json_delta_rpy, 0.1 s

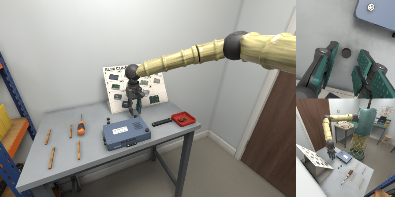R 831 -383 48, -1 0 -100, 43 90 0, 35. Base. Camera 329 110 472, 57 -70 -44, -77 -63 1

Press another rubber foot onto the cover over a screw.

{}
